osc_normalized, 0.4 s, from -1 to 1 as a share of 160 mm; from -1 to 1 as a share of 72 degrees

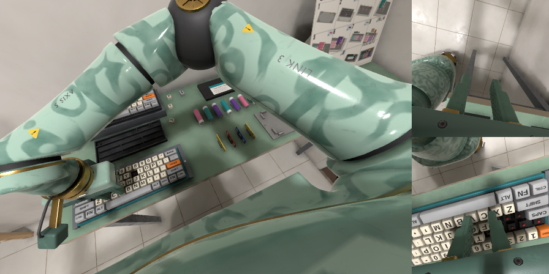R 331 165 48, 0 0 -100, 4 100 0, 23. L 340 453 120, 0 0 -100, 100 1 0, 30. Base. Head -24 60. Camera 179 -25 439, 46 -20 -87, -40 -92 0

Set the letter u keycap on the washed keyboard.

[0.089, -0.523, 0.040, 0.002, -0.002, -0.517, 0.58, 0.000, 0.000, 0.000, 0.000, 0.000, 0.000, 0.45, 0.000, 0.000, 0.000, 0.000, 0.000]
